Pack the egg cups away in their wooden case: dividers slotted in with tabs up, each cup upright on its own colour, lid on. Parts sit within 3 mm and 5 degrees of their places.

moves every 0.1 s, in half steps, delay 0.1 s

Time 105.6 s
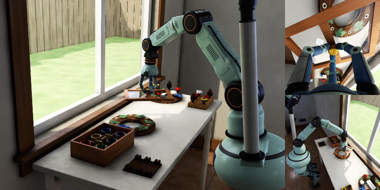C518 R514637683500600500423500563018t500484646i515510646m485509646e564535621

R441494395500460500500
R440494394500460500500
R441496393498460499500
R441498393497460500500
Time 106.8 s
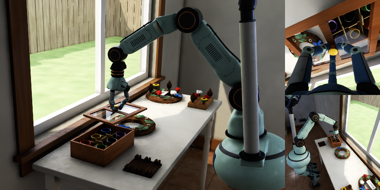C518 R475639614500600500401500487018t500484646i515510646m485509646e548535594

R456516420500484500500
R472516449500492500500
R486516475
R497514493
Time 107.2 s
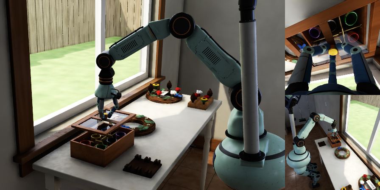C518 R467643599500600501403501477018t500484646i515510646m485509646e543539589

hold
R500502500
hold
hold
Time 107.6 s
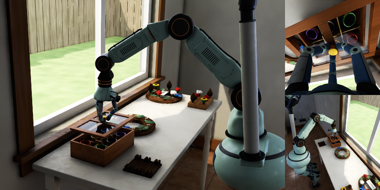C518 R467644599500600500403500477018t500484646i515510646m485509646e543539589

hold
R502518504498500503500
R502538504495500504500
R502544504
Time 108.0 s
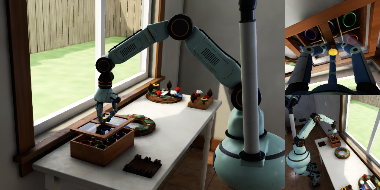C518 R467649599499600499403498477018t500484646i515510646m485509646e542541590

R502540501499500502500
R500528500
R500518500
R500514500
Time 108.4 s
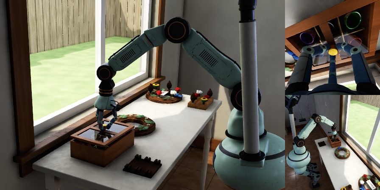C518 R467655599498600498403497477018t500484646i515510646m485509646e540543590

R500510500
R500508500
R500506500t500530480m538479465
R500504500
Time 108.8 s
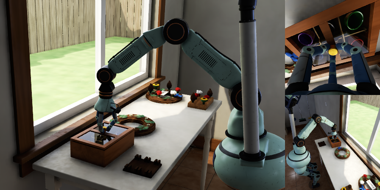C518 R467658599498600498403497477018t500484646i515510646m485509646e539544591

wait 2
Rt500523486i468482475m531483476
R500498500t500508496i488493494m512493494
Rt500499500i501500500m499500500
R500494500t500497500i502501500m498502500
R500484500t500496500i504502500m496503500
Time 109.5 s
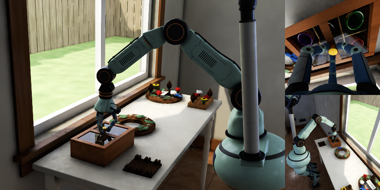C518 R467658599498600498403498477023t500481646i518511647m483510647e539544591

R500472500t500485500i512507499m487507499
R503456500i512507499
R506442499i509505500m491504500
R524424497t500497500i503502500
